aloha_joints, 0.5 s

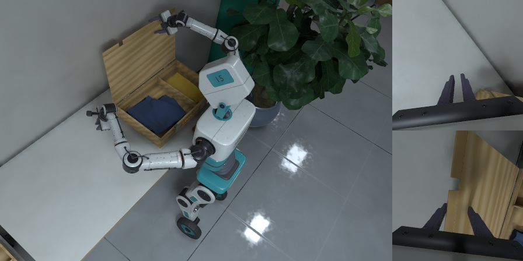R joints 127 32 -115 57 -86 57 120, 751 -311 1272, 78 -5 -62, -62 4 -78, 64. L joints 96 50 -89 82 80 -75 89, 634 324 1021, 42 0 -91, 75 -57 34, 20. Torso joints 375. Base. Camera -227 987 2528, 22 -53 -82, -82 -55 13
[1.677, 0.872, -1.553, 1.431, 1.393, -1.315, 1.546, 0.15, 2.214, 0.556, -2.015, 1.003, -1.495, 0.994, 2.097, 0.50, 0.375, 0.000, 0.000, 0.000]

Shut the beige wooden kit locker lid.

[1.677, 0.871, -1.554, 1.430, 1.392, -1.316, 1.547, 0.15, 2.308, 0.686, -2.057, 1.287, -1.615, 0.963, 2.272, 0.50, 0.375, 0.000, 0.000, 0.000]
